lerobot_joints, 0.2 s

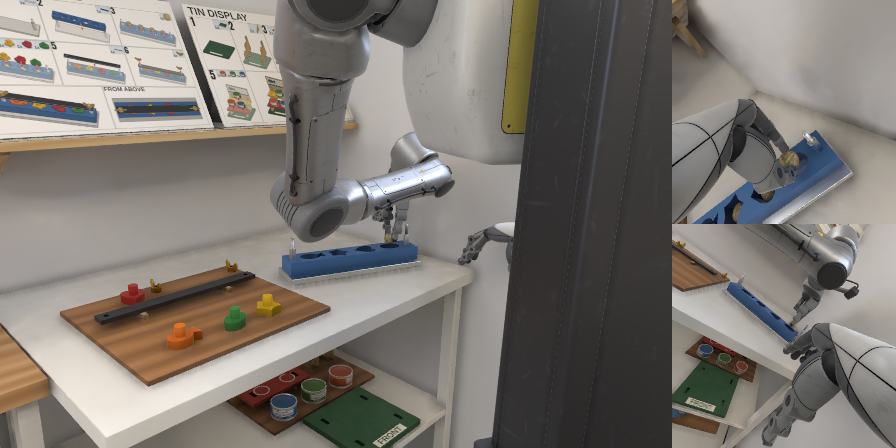R joints -34 13 -29 133 -4 -41 1, 357 -161 61, 31 12 -94, 88 32 34, 104, tips 9 -10 133, 25 112 135, 7 113 135, -11 113 131. L joints 37 3 -56 81 -3 -83 71, 635 -68 78, 2 0 -100, -100 -9 -2, 11, tips 15 -31 133, 16 -68 135, 7 -48 68, -11 -46 60. Torso joints 902. Base. Camera -485 400 415, 93 -27 -25, -28 -96 2
{"right_j1.pos": -33.9, "right_j2.pos": 12.6, "right_j3.pos": -28.8, "right_j4.pos": 133.1, "right_j5.pos": -3.8, "right_j6.pos": -41.0, "right_j7.pos": 0.8, "right_grip.pos": 100, "right_thumb_x.pos": 8.8, "right_thumb_y.pos": -10.0, "right_thumb_z.pos": 133.1, "right_index_x.pos": 24.9, "right_index_y.pos": 112.3, "right_index_z.pos": 134.9, "right_middle_x.pos": 6.5, "right_middle_y.pos": 112.7, "right_middle_z.pos": 135.3, "right_ring_x.pos": -11.4, "right_ring_y.pos": 113.1, "right_ring_z.pos": 131.3, "left_j1.pos": 37.5, "left_j2.pos": 3.1, "left_j3.pos": -56.0, "left_j4.pos": 80.7, "left_j5.pos": -3.5, "left_j6.pos": -82.9, "left_j7.pos": 70.7, "left_grip.pos": 11, "left_thumb_x.pos": 15.4, "left_thumb_y.pos": -31.0, "left_thumb_z.pos": 133.4, "left_index_x.pos": 16.5, "left_index_y.pos": -67.8, "left_index_z.pos": 135.0, "left_middle_x.pos": 7.3, "left_middle_y.pos": -48.4, "left_middle_z.pos": 68.1, "left_ring_x.pos": -10.7, "left_ring_y.pos": -46.3, "left_ring_z.pos": 59.9, "t1.pos": 902.3, "forward.pos": 0.0, "left.pos": 0.0, "turn_left.pos": 0.0}

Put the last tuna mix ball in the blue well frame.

{"right_j1.pos": -33.9, "right_j2.pos": 12.6, "right_j3.pos": -28.8, "right_j4.pos": 133.1, "right_j5.pos": -3.8, "right_j6.pos": -41.0, "right_j7.pos": 0.8, "right_grip.pos": 100, "right_thumb_x.pos": 8.8, "right_thumb_y.pos": -9.9, "right_thumb_z.pos": 133.1, "right_index_x.pos": 24.9, "right_index_y.pos": 112.2, "right_index_z.pos": 134.9, "right_middle_x.pos": 6.5, "right_middle_y.pos": 112.7, "right_middle_z.pos": 135.4, "right_ring_x.pos": -11.4, "right_ring_y.pos": 113.0, "right_ring_z.pos": 131.4, "left_j1.pos": 37.4, "left_j2.pos": 3.2, "left_j3.pos": -55.9, "left_j4.pos": 80.9, "left_j5.pos": -3.5, "left_j6.pos": -82.9, "left_j7.pos": 70.7, "left_grip.pos": 0, "left_thumb_x.pos": 14.9, "left_thumb_y.pos": -44.0, "left_thumb_z.pos": 130.4, "left_index_x.pos": 18.5, "left_index_y.pos": -54.9, "left_index_z.pos": 131.0, "left_middle_x.pos": 7.3, "left_middle_y.pos": -47.9, "left_middle_z.pos": 68.5, "left_ring_x.pos": -10.7, "left_ring_y.pos": -46.2, "left_ring_z.pos": 60.3, "t1.pos": 902.3, "forward.pos": 0.0, "left.pos": 0.0, "turn_left.pos": 0.0}
